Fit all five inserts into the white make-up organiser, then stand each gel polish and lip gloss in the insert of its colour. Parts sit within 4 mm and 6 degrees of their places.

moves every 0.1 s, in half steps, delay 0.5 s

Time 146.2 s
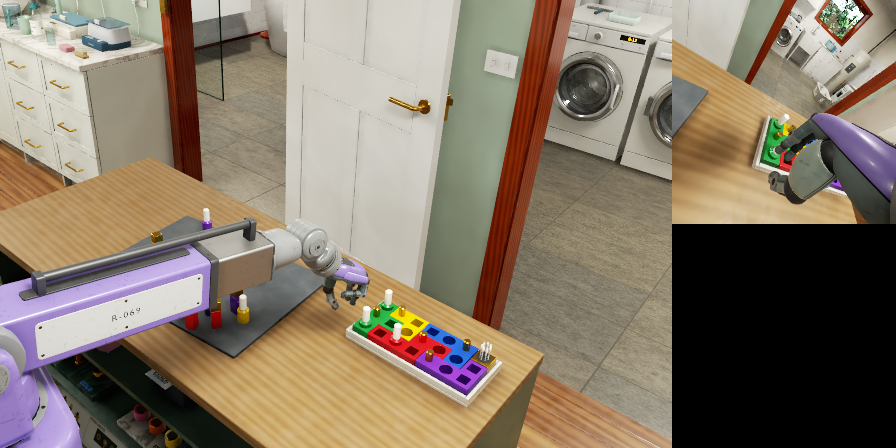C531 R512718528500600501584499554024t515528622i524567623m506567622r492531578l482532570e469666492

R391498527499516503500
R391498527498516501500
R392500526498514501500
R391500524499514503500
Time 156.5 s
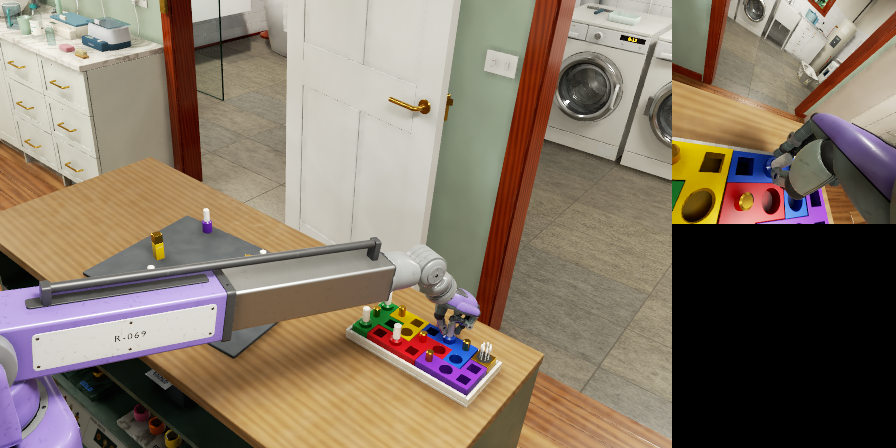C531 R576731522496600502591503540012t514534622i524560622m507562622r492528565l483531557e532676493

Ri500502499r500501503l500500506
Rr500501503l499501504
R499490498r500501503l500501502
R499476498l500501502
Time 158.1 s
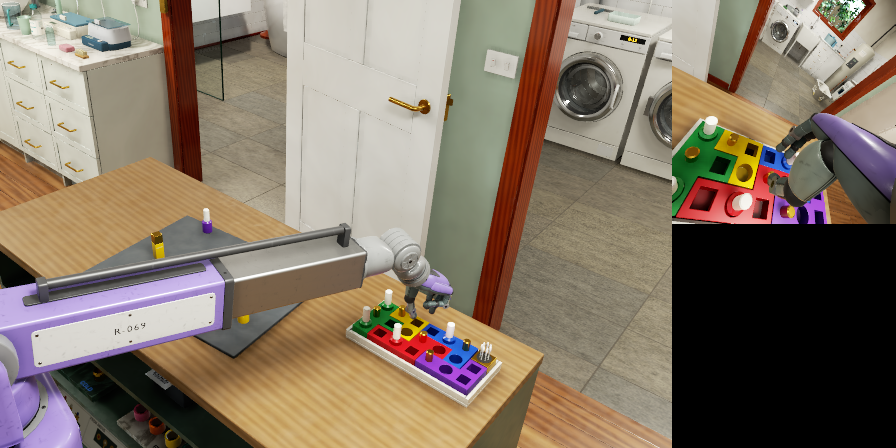C531 R554720524497600502578501562030t515525622i524570623m507570622r491532578l482532570e515667490

R386498509501460502500
R388498509501462502500
R387498510500462500500
R387498510500462500500
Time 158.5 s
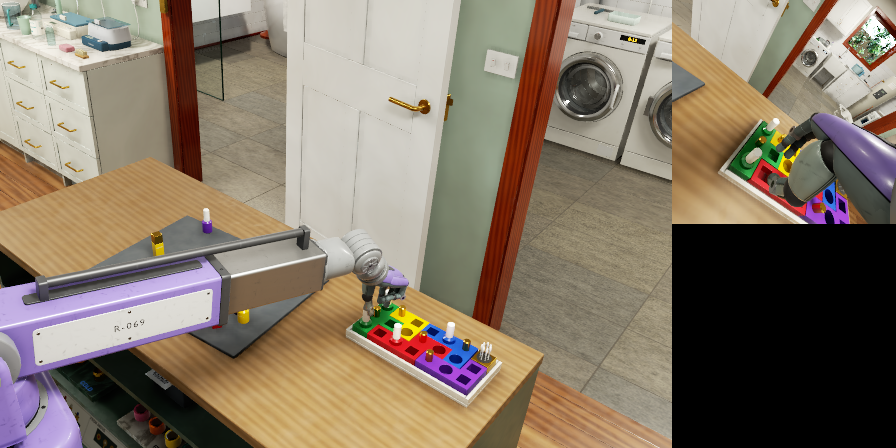C531 R530720526498600501558500581030t515525622i524570623m507570622r491532578l482532570e497668486

R386498509501460502500
R386498509501460502500
R388500509500462500500
R387500510500462500500
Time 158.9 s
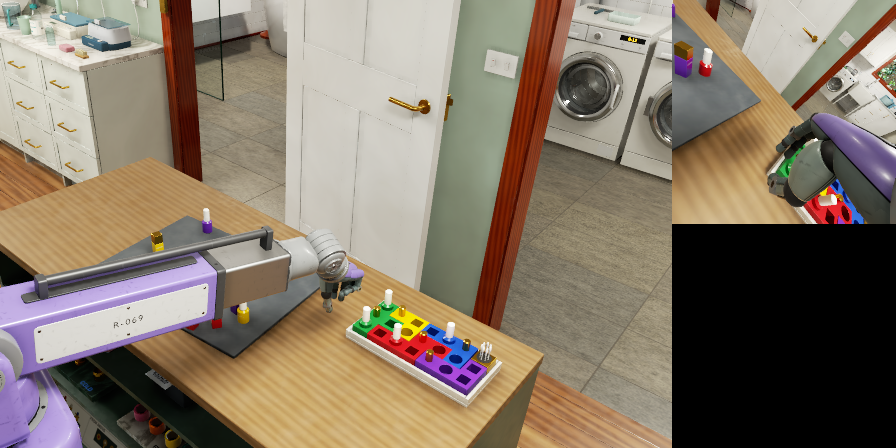C531 R507720529499600501534500594030t515525622i524570623m507570622r491532578l482532570e482667485

R386500509498462501500
R386498509498462501500
R390498508501462502500
R402500508501464502500
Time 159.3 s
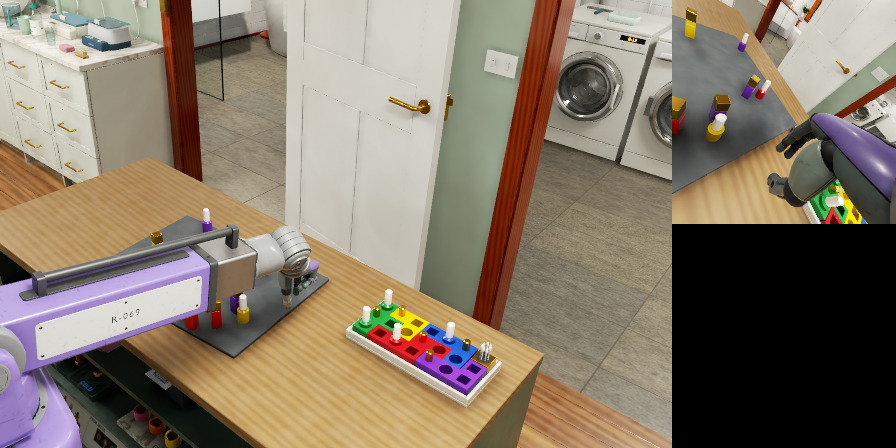C531 R483720531500600501507499600030t515525622i524570623m507570622r491532578l482532570e467667485

R422500506498472501500
R446500505498482501500
R471498503501490502500
hold
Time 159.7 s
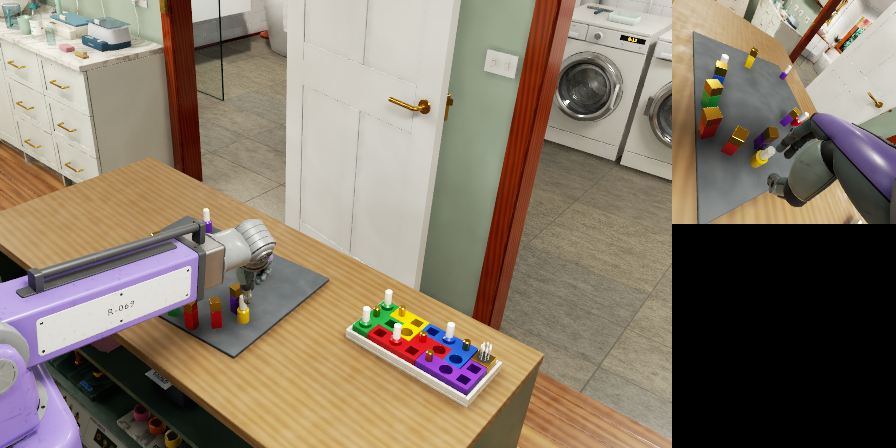C531 R460720533500600500479500598030t515525622i524570623m507570622r491532578l482532570e453667487

hold
hold
hold
hold
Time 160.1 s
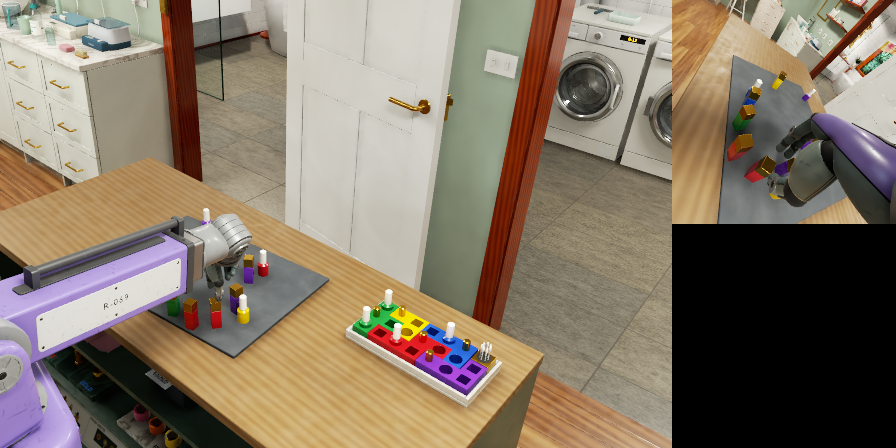C531 R447720534501600500465500594030t515525622i524570623m507570622r491532578l482532570e446667489

R502500496
hold
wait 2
R500512500500502500500
R500526500500506500500
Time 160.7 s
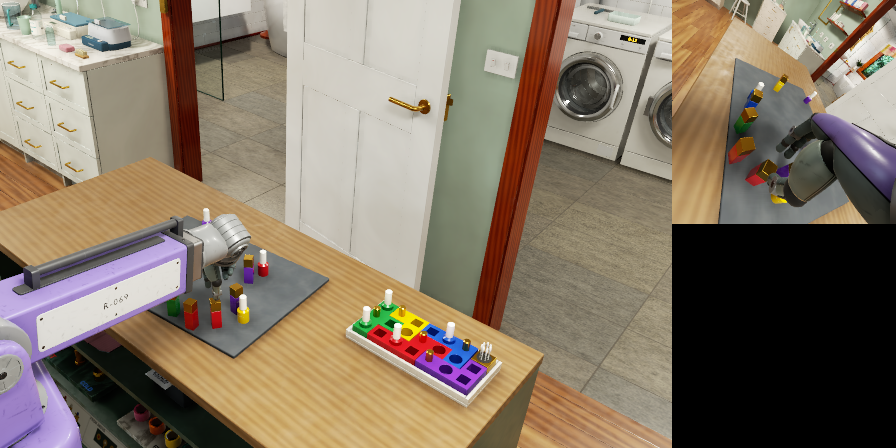C531 R447720534500600500465500594030t515525622i524570623m507570622r491532578l482532570e446667489

R502540499
R501546497500504500500
R502540499
R501526497
R501512497
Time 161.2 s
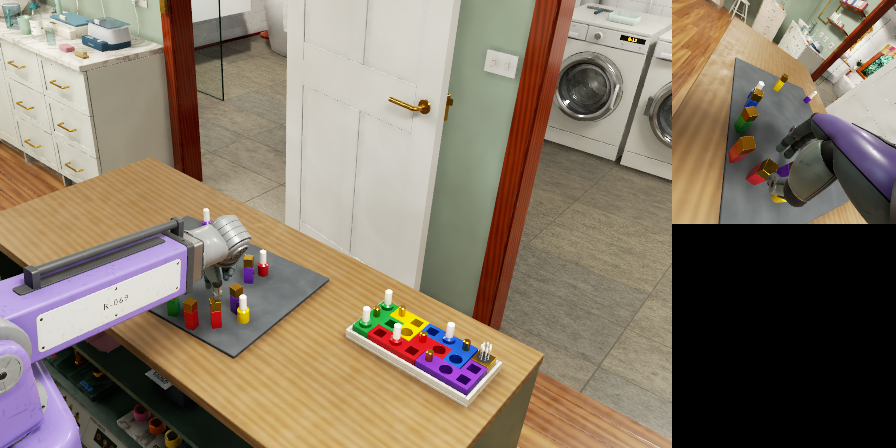C531 R447722534500600500466500594030t515525622i524570623m507570622r491532578l482532570e446669489

hold
hold
hold
Rt500503500i500499500m500498500
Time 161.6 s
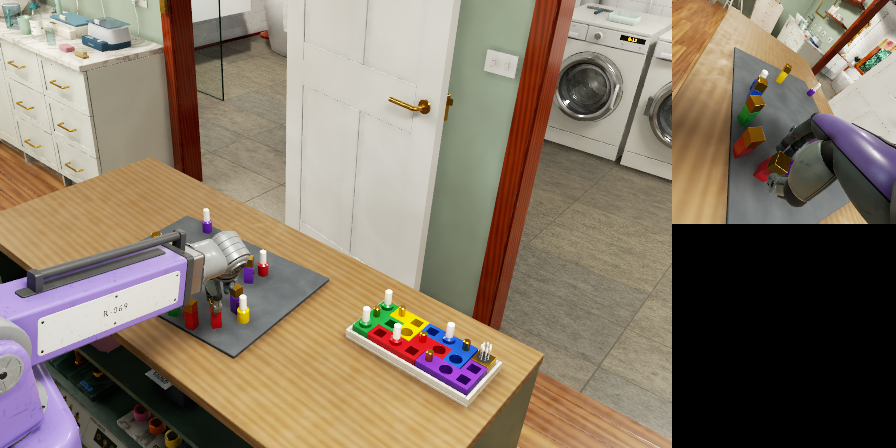C531 R447731535500600500468500595030t515525622i524570623m507570622r491532578l482532570e446676489

Rt500504500i500497500m500496500
Rt500504500
Rt500504500i500497500m500496500
Rt500503500i500497500m500496500
Rt500503500i500497500m500496500
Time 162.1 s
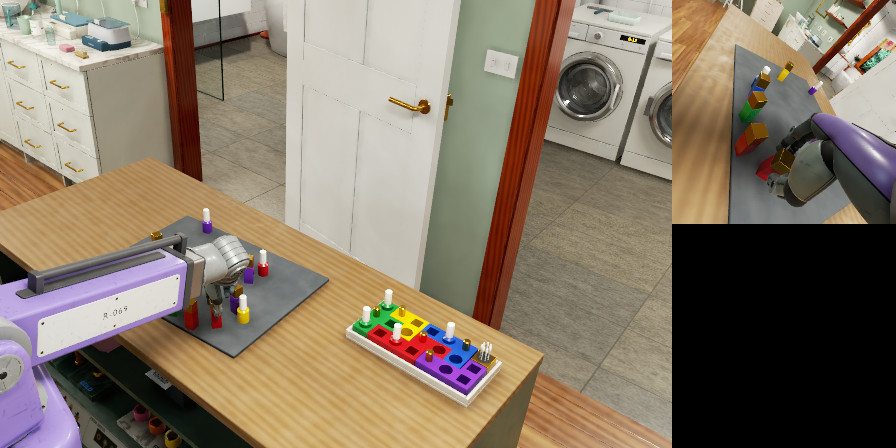C531 R447732534500600500468500595029t515526622i524570623m507570622r491532578l482532570e446676489

Rt499499500i500497500m500501500
Ri500497500
Rt500504499i500501500m499498499
Rt501511497i499499499m499494498r500499497l501500498
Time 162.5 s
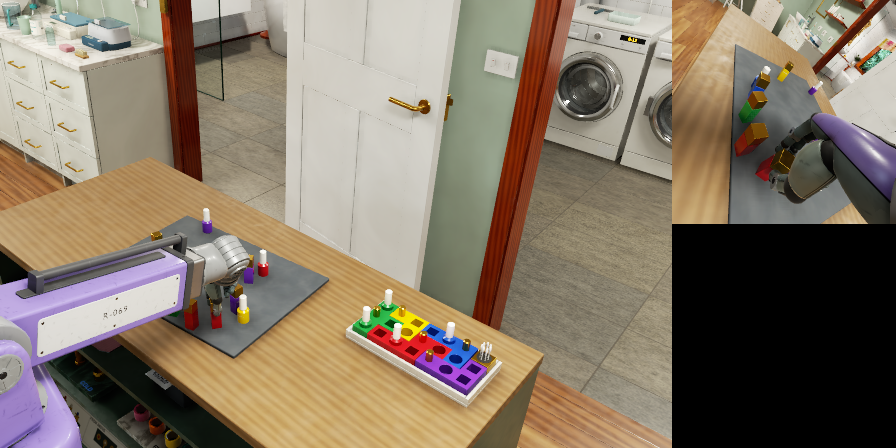C531 R447732534500600500468500595021t516530622i524566623m507565623r491532578l482532570e446676489

Rt502516495i499495499m499492498r500499496l502499496
Ri499493498m500492497r500499496
R499490498r500499496l502499496
R499476498m500492497r500499496l502500496
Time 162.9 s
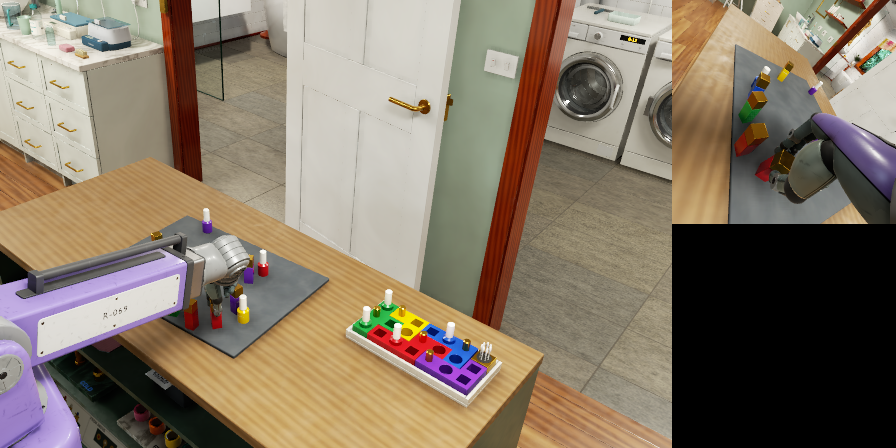C531 R447732534500600500468500595021t515529622i524565623m506565623r491532578l482532570e446676489

R502454499r500499496l501499496
R505430497r500499496l501499496
R521420496500506500500r500499496l500500497
R550426493500516500500r500499496
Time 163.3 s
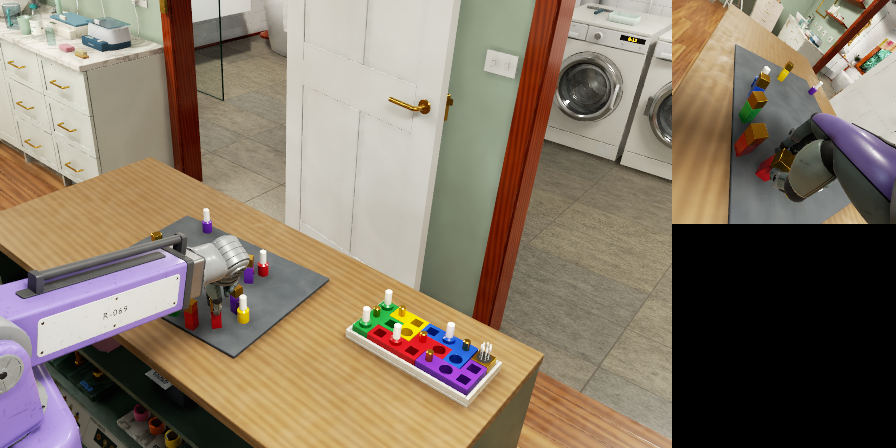C531 R447731534500600500468500595017t515532621i524565622m506564622r492530574l483531566e446676489

R580446490500526500500i499494499r500499496l500501498
R599468490500530500500r500500496l501501498
R608482488500534500500
R611492486500536500500r500500497l500500499
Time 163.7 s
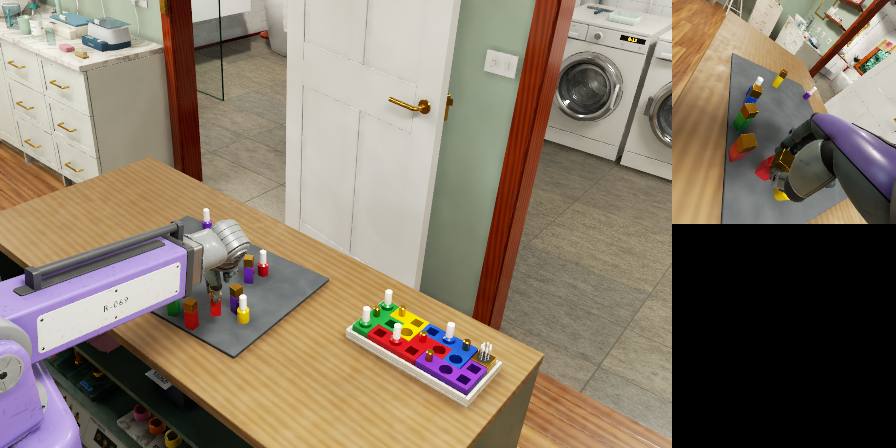C531 R449719534500600500470500595017t516532622i524565622m506564622r492529570l484530560e446665489

R614498487500536500500
R612500488501536497500
R614498487501536497500
R612498488499536498500
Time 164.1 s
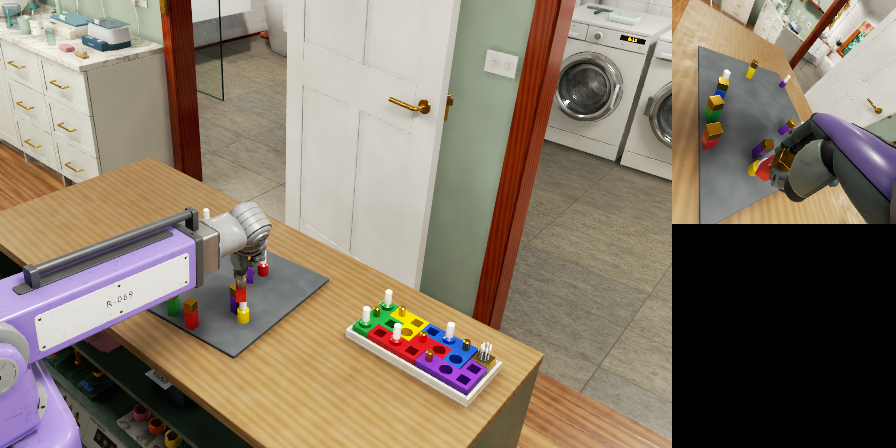C531 R468711533499600500490500599017t516532622i523565623m506564622r492529566l483531557e458659487

R612498488499536498500
R612498488501536497500
R614498487501536497500
R612500488499536498500
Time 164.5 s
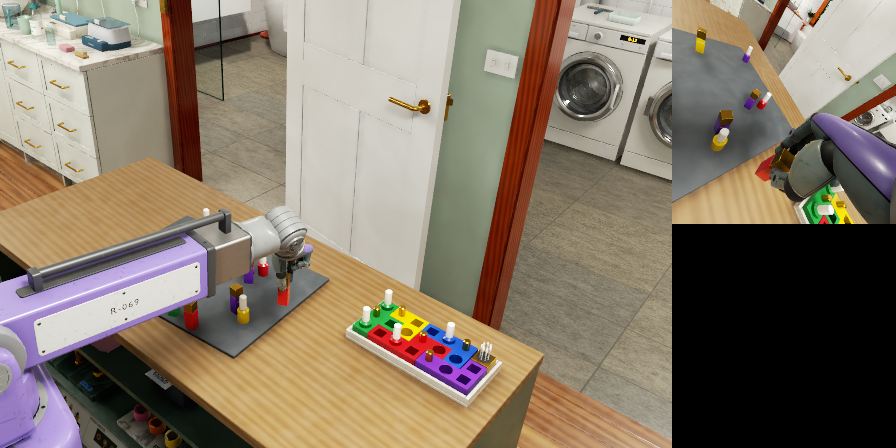C531 R491711530499600500516500599017t516532622i523565623m506564622r492528565l483531557e472659485

R607500487499534498500
R596498489501532497500
R578498491501526497500
R553498493501516497500
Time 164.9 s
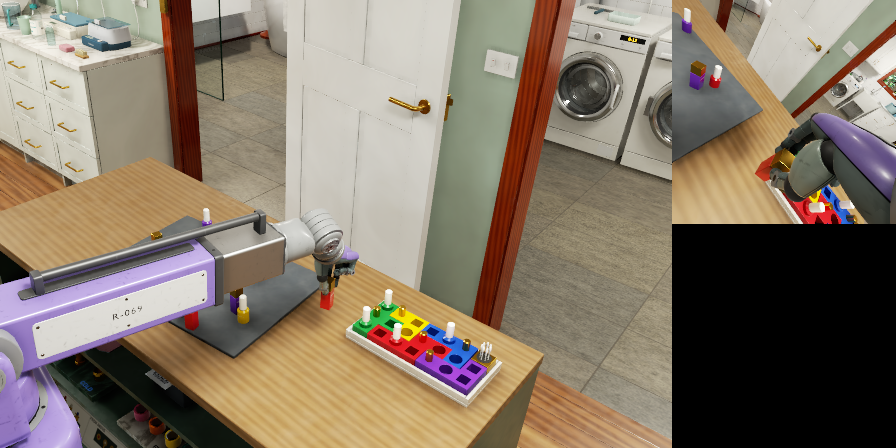C531 R515710528499600500540501592017t516532622i523565623m506564622r492528565l483531557e487659486

R528498496500510500500
R509498496500504500500
hold
R499500498501500497500
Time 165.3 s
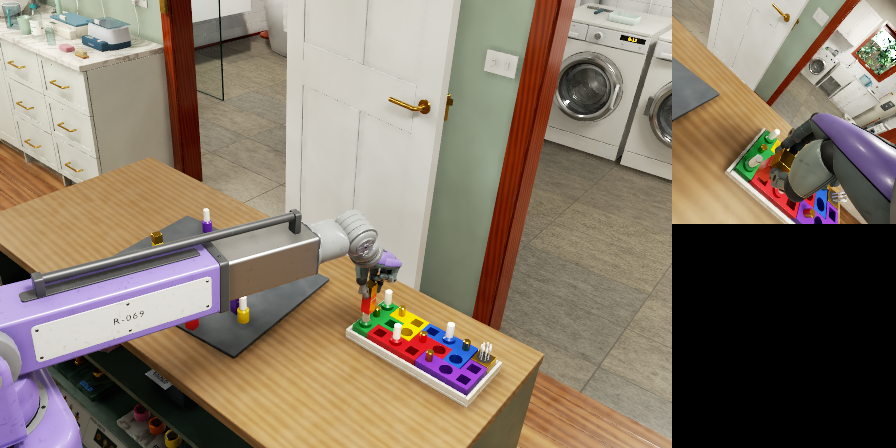C531 R535710526499600500560501580017t516532622i523565623m506564622r492528565l483531557e501659487

hold
R499498498
Rt500513496r500500498
hold
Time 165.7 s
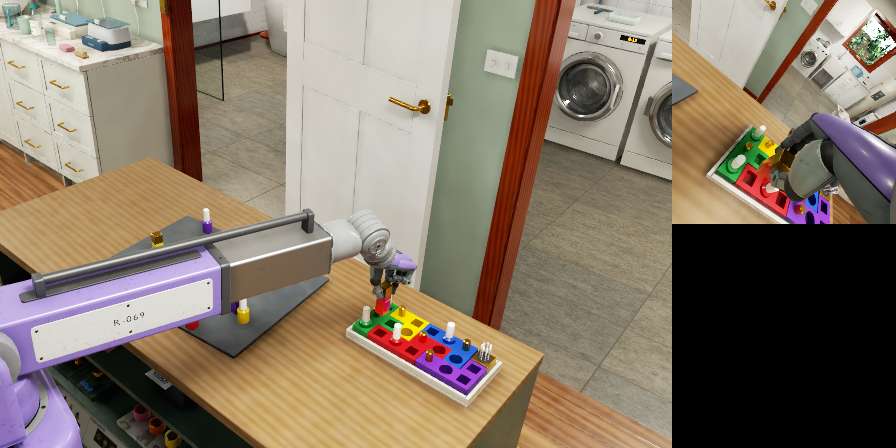C531 R539710525499600500563501578017t516532622i523565623m506564622r492528565l483531557e504659487

hold
R497496499
hold
hold
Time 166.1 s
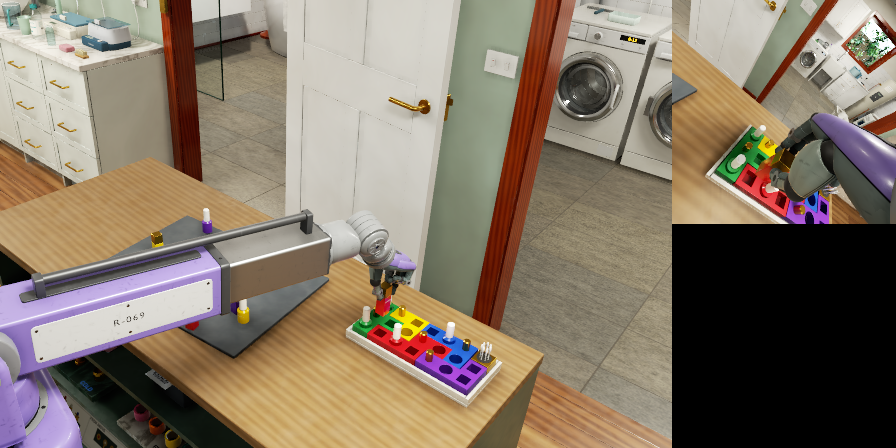C531 R539711526500600500563500578017t515532622i523565623m506564622r492528564l483531557e503659488

hold
R501510497498498501500
R501526497
R501544497
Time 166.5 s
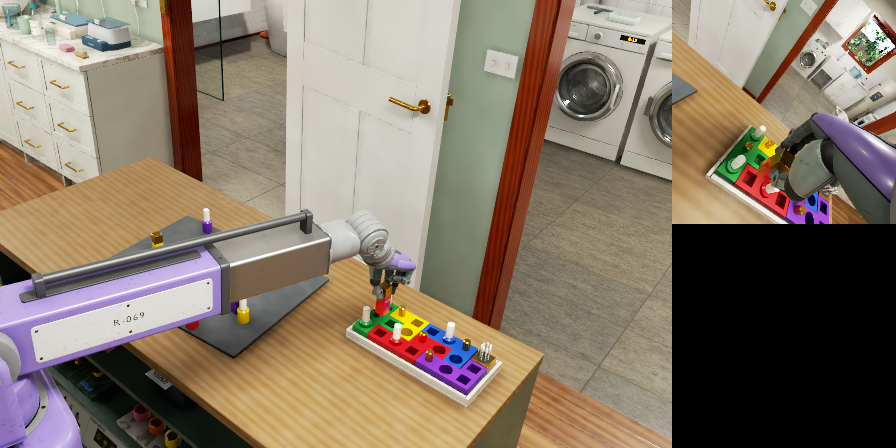C531 R539710526500600500563500578017t515532622i523565623m506564622r492528564l483531557e503659488

R498554497
R498552497
R499544498
R499536498
R499530498
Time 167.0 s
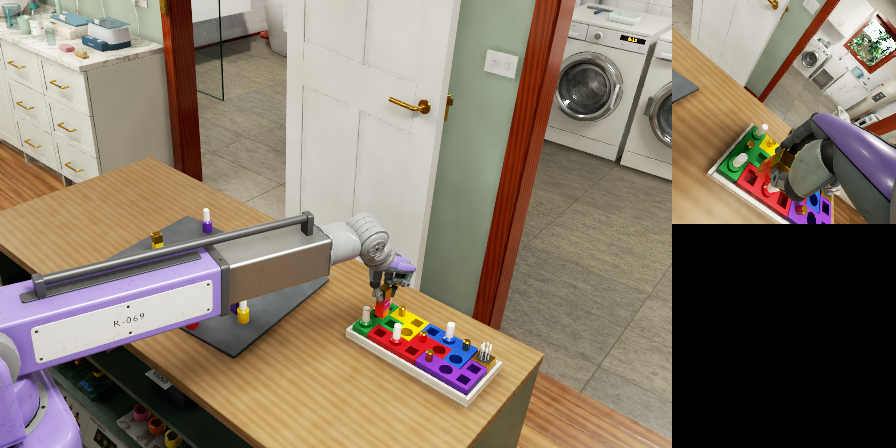C531 R539714526500600499562501578017t515532622i523565623m506564622r492528564l483531557e504663488

R498524497
R499520498
hold
R499502498
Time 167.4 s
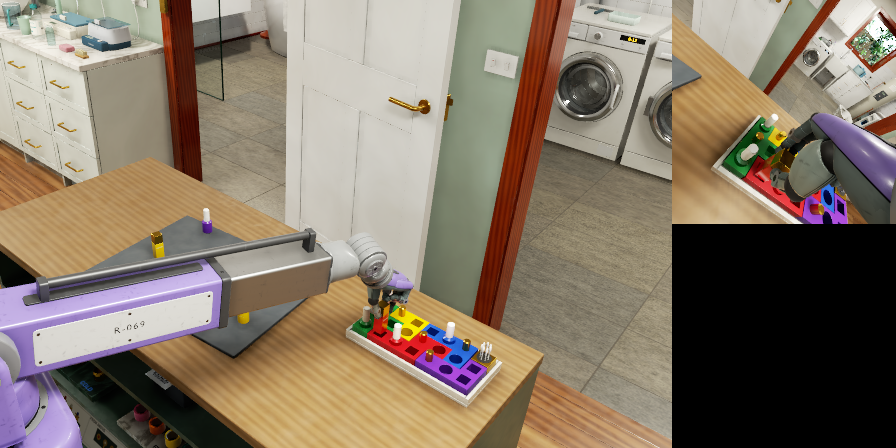C531 R539725526500600499562501578017t515532622i523565623m506564622r492528564l483531557e504672488

hold
hold
Rt501507498i500497500m500496499r500500499
Rt501500500i500501500m500499500r500501500
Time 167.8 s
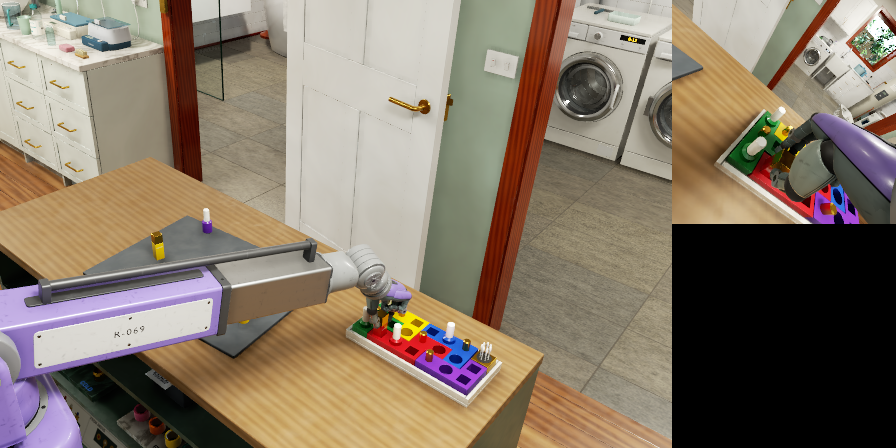C531 R539730526500600499562501578017t515532622i523565623m506564622r492528564l483531557e504676488

Rt500499500m500501500r499500500
Rr500499500
Rt499500500i500501500m500501500r500500499
Rt500499500m500501500r500500499
Rt500496500i500504500m500504500
Rt500497500i500503500
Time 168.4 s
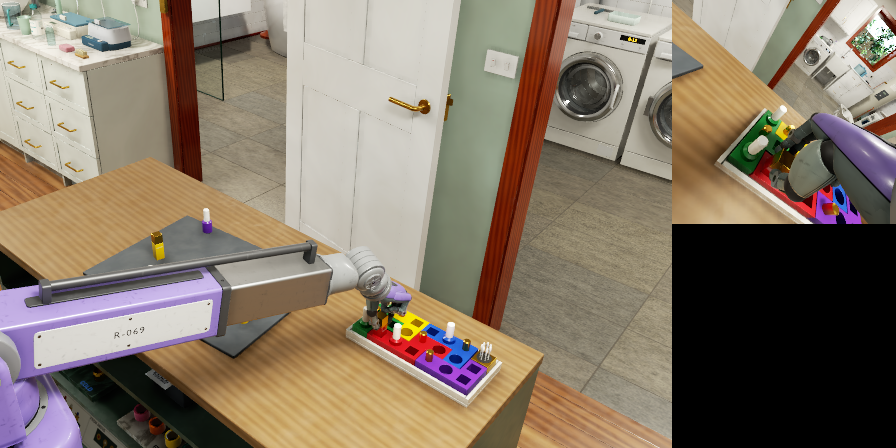C531 R539731526500600499562501578020t515530622i524566623m506565623r492529564l483531557e504676488

Rt500497500r500500503l500500505
Rr499502509
R499490498l500501509
R499476498t500499500r499501504l500501505
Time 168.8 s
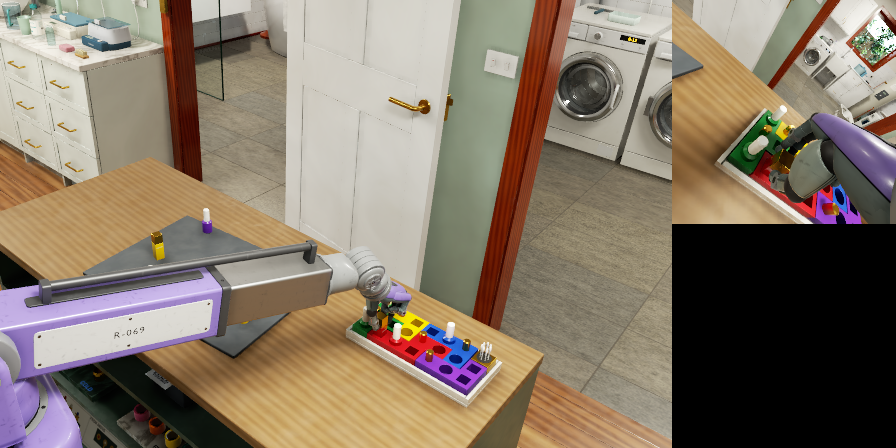C531 R539731526500600499562501578024t515528622i524568623m506567623r492528564l483531557e504676488

R496456498r500501503l500501503
R492440498r500501503l500501502
R471440503500508500500r500501503l500501502
R438454508500516500500r500501503l500501505
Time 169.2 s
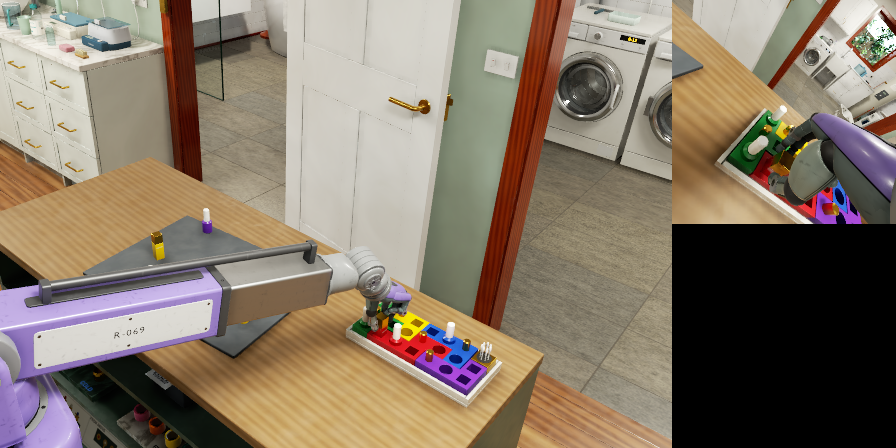C531 R539730526500600499562501578029t515526622i524569623m506570623r492530572l482531563e504675488

R407472512500522500500
R393488513500526500500l500500502
R387496515500530500500l500500501
R387498515500530500500l500500501
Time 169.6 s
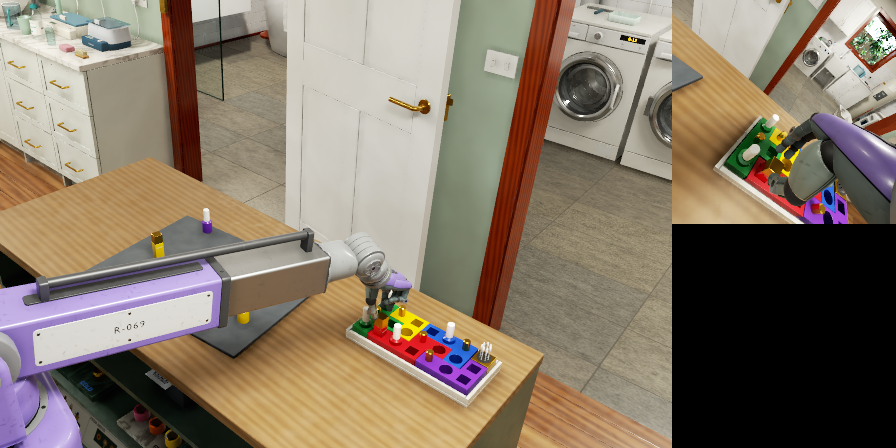C531 R536720526500600499564501577029t515525622i524569623m506570623r492531576l482532566e501667488

R387498515500528500500
R388498517500528500500
R390498515500528500500
R387498515501530502500
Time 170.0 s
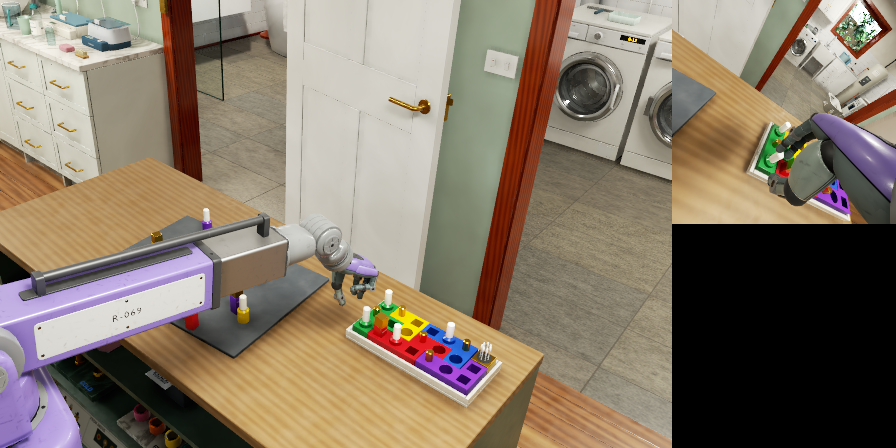C531 R515716529500600499577501564029t515525622i524569623m506570623r492532578l482532570e478664492

R387498515501530502500
R387498515501530502500
R387500515498528501500
R387500515499528503500
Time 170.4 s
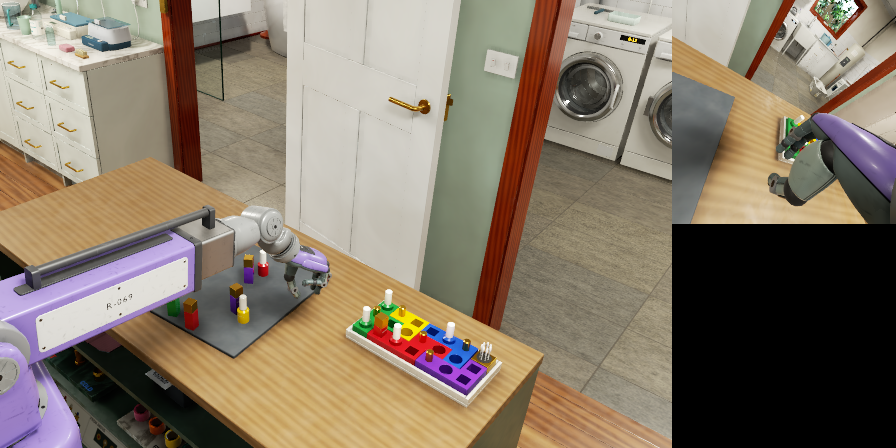C531 R492716533500600499589500546029t515525622i524569623m506570623r492532578l482532570e453664497

R388498517501530502500
R390498515501530502500
R387498515499530503500
R387500515499528503500
